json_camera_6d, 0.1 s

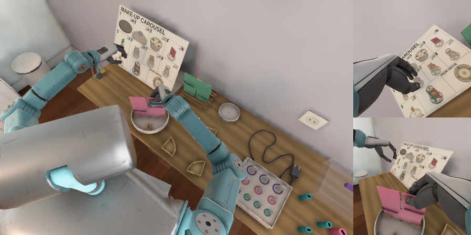R -106 -81 882, -58 26 77, 14 -90 41, 0, tips 15 37 124, 24 52 126, 6 53 125. L -265 -284 958, 31 8 95, -55 83 11, 17, tips 15 -31 124, 24 -63 125, 7 -63 125. Base. Camera 923, 1 -47 -88
{"right": {"position": [-0.106, -0.081, 0.882], "rotation": [-0.800, -0.348, -0.489, 0.140, -0.900, 0.413], "gripper": 0.000, "thumb": [0.015, 0.037, 0.124], "index": [0.024, 0.052, 0.126], "middle": [0.006, 0.053, 0.125]}, "left": {"position": [-0.265, -0.284, 0.958], "rotation": [0.776, 0.556, -0.299, -0.549, 0.828, 0.114], "gripper": 0.017, "thumb": [0.015, -0.031, 0.124], "index": [0.024, -0.063, 0.125], "middle": [0.007, -0.063, 0.125]}, "base": [0.000, 0.000, 0.000]}

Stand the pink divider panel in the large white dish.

{"right": {"position": [-0.106, -0.080, 0.884], "rotation": [-0.800, -0.349, -0.489, 0.140, -0.900, 0.413], "gripper": 0.000, "thumb": [0.015, 0.037, 0.124], "index": [0.024, 0.052, 0.126], "middle": [0.006, 0.053, 0.125]}, "left": {"position": [-0.265, -0.284, 0.958], "rotation": [0.776, 0.556, -0.299, -0.549, 0.828, 0.114], "gripper": 0.017, "thumb": [0.015, -0.031, 0.124], "index": [0.024, -0.064, 0.126], "middle": [0.007, -0.064, 0.125]}, "base": [0.000, 0.000, 0.000]}
